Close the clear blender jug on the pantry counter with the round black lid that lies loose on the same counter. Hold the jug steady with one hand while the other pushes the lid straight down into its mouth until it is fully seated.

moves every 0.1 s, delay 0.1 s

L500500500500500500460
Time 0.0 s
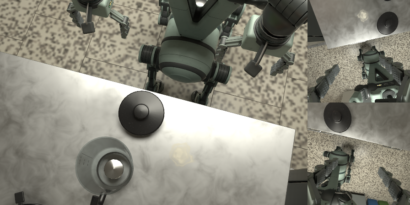C574 R466684354500600500404500527116e437648430 L556663318500600500404500527116e614634371

R499502495498498500500 L497503500499501501500
R497506488495496499500 L491508501496502502500e509504496
R494510480491493498500 L485512501493504504500e516508491
R492513472488490497500 L480516501492506505500e518510488
R492515468487488497500 L478518502491506506500e518512486
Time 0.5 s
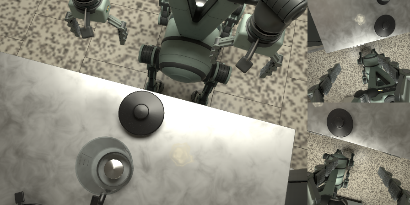C574 R464687347502600491402504519116e434650429 L551667318496600493405498532103e618636369

R492516467486488497500 L477520502490506506500e518514485
R492516468485488497500 L477519502490507507500e516515483
R492515469485488497500 L476518502490507507500e513514485
R492515468486488497500 L477518502490506506500e509509491
R492515467486488497500 L477519502490506506500e507505497
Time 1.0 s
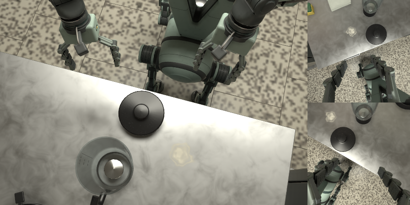C574 R460696330513594467401511494116e426660428 L538677319483595475410495544076e626643361

R492515468485488497500 L477519502490507507500e506503499
R492515468485488496500 L477519502490507507500
R492515468485488496500 L477518502490507506500
R492515468485489497500 L477519502490507506500
R492515468485489497500 L477519502490507506500
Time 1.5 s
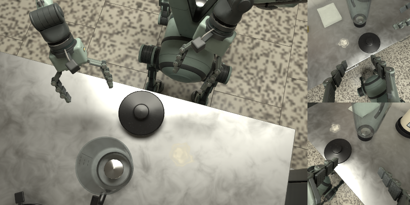C574 R455704312528581449406512468116e418671425 L525687321468586460417495555076e628644359

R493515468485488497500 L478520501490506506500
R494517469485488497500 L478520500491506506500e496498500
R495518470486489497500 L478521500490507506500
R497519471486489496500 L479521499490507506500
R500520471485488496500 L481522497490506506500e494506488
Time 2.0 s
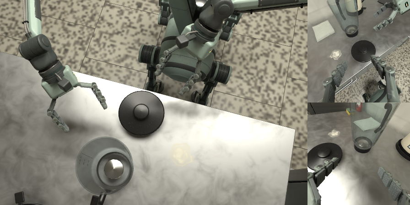C574 R452713295545564438416505445116e414683418 L513699321454573450425498566076e626644358

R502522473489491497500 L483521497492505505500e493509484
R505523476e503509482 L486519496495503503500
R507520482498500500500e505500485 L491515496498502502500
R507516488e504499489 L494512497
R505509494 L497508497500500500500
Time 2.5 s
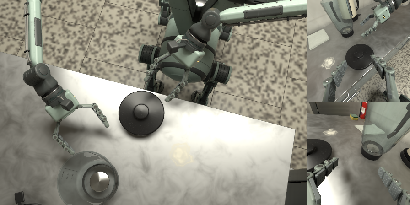C574 R454725283553555435423500437116e414690408 L505709320445564446430500571076e621647353

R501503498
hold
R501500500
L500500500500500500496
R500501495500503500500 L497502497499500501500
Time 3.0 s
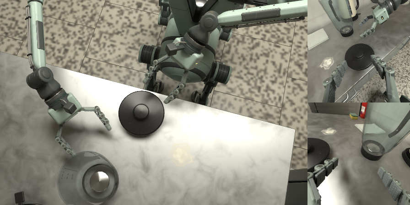C574 R455726282553555435422500437116e415690406 L505710319446564446430500571076e620647352

R499502487500508500500 L493505493498500502500
R500504480500512500500 L490508489497500503500
R501505476500515500500 L488509486496500504500
R502505474500516500500 L487510486495500505500
R504504473500516500500 L487511486495500505500
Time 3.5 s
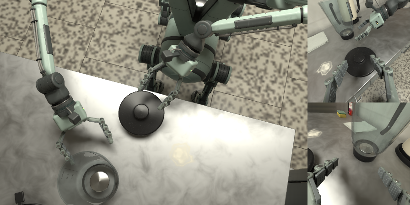C574 R455728272539555426412500453116e418686402 L500713314442558443430500571072e616649348

R506503473500512500500 L488512488495500505500
R509502471 L489514489496500504500
R509502473 L491514491497500503500
R508502478 L494513493
R507500484 L497510497e494504495
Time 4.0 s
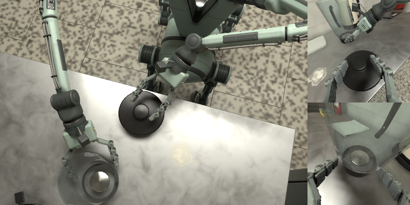C574 R459730258529555422406501465116e427680389 L494721308439550439430500571072e610655340

R505501489 L498507499
R503500493
L500501499
hold
hold
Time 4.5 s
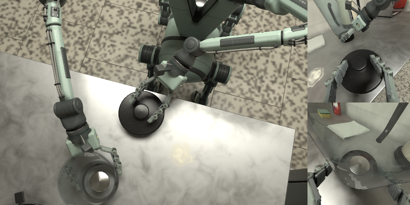C574 R461730253529555422406501465116e430681384 L493723307438550439430500571072e608657338

R499500500499500500479 L500500500500500500460
L500500500500500500460
L500500500500500500460
hold
hold
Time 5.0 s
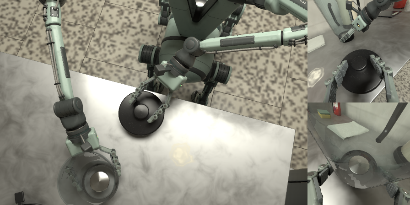C574 R460730253529554421406500465105e430681384 L493723307438550439430500571068e608657338

L500501500500500500460
L500501500500500500460
L500501500500500500490
L500500500500500500490
L500493500500500500490
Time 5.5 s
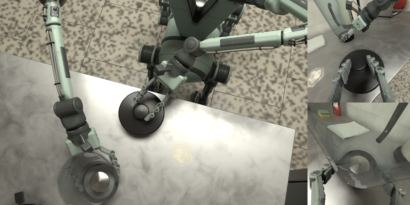C574 R461730253529554421406500465101e430681384 L493723307439550439430500571049e608657338

L500482500
L499467498
L497454495500499500500
L495447492e503478523
L493447489500498500500e499482520
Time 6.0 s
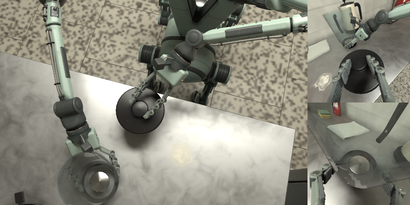C574 R461730253529554421406500465101e430681384 L492707306439550439429500570049e610651344

L491449485e496488513
L490450482499498501500e494493508
L488451479e490497502
L486454476e484500498
L483461470500498500500
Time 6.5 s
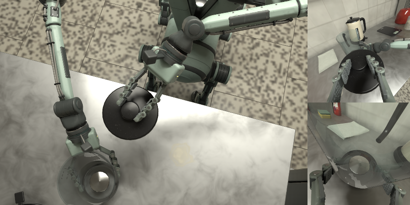C574 R461730253529554421406500465101e430681384 L487680296441550437427500568049e607645351

L479469464
L476480458499499501500
L475490454498498501500
L474497453498498501500
L473500453
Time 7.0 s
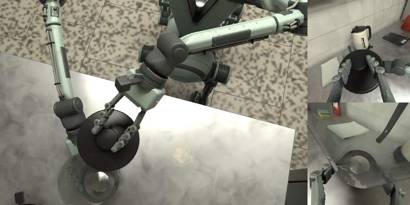C574 R461730253529554421406500465101e430681384 L474668275443551436425500566049e590651344

L477503457499499501500
L481504465
L486504475498499501500
L490504483
L494503490
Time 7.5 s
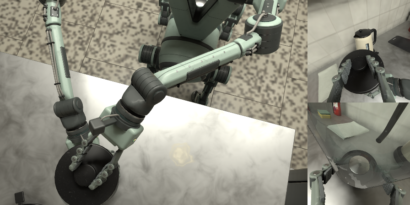C574 R461730253529554421406500465101e430681384 L463670256443550435425500566049e568664339

hold
L500500499
hold
hold
L499501500
L498503499
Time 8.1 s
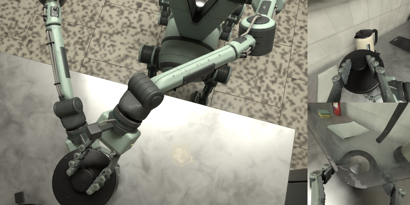C574 R460730253529554421406500465101e430681384 L462670254443550434424500565049e565666339

L498505499
L499506500
L500506500
L501505500
L500505500
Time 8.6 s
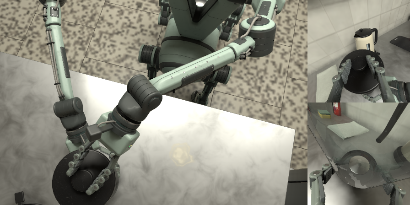C574 R460730253529554421406500465101e430681384 L462673254443549434424500565049e565667338

L500505500
L499506500
L499505500
L500506500
L499508499
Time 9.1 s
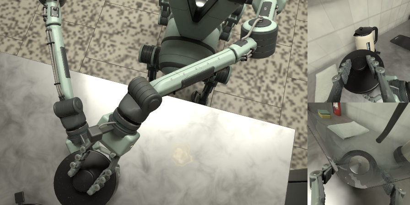C574 R460730253529554421406500465101e430681384 L462675254443549434424500565049e567667338

L499509499
hold
L499508499
L499506499
L500503500
L500501500
L500500500
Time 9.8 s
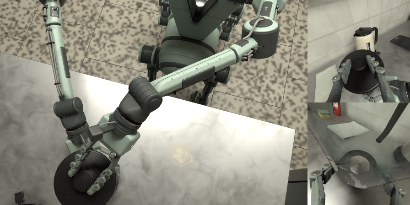C574 R460730253529554421406500465101e430681384 L462675254443549434424500565049e567667337

hold
hold
R500500500500500500515 L500501500501500499523
hold
hold
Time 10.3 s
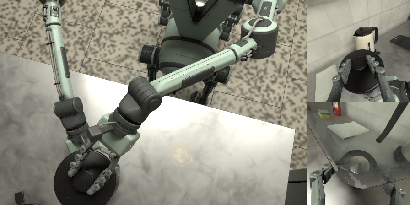C574 R460730253529554421406500465101e430681384 L462675254443550434424500565049e566667338

hold
R500501500
hold
hold
hold
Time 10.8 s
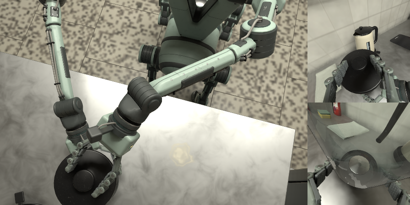C574 R460730253529554421406500465116e430681384 L462675254443550435424500565072e566667338

R498500505 L501495502
R495499514 L504487505
R490495525 L511481513e516482506
R487493536 L520480523
R485490541 L526482530
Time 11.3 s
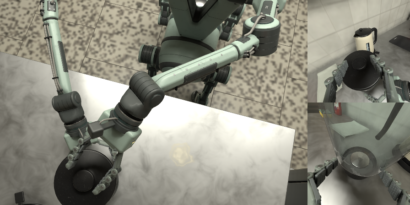C574 R458729259529554421406500466116e427679390 L464671257443550435424500565072e569663339

R484486542 L528488533500500500500
R486485537 L526493530
R490486529e493493529 L521495524
R494491517e497495518 L513497515
R497496507e499499507 L506500506
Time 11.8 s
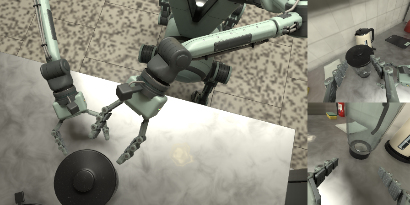C574 R451722279529554421406500466116e419675411 L478664273443549434424500565072e590651343

Re500500501
hold
hold
hold
hold
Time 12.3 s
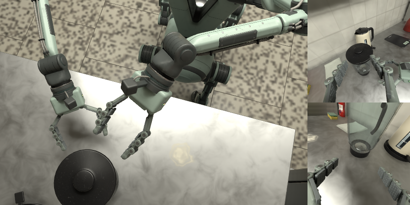C574 R450721281529554421406500465116e419675413 L479664274443550434424500565072e592651344

hold
hold
hold
hold
hold
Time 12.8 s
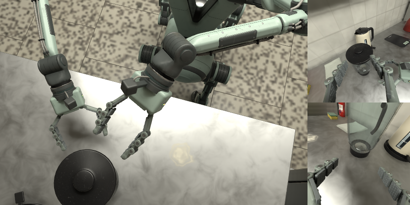C574 R450721281529554421406500465116e419675413 L479664274443550434424500565072e592651344

done
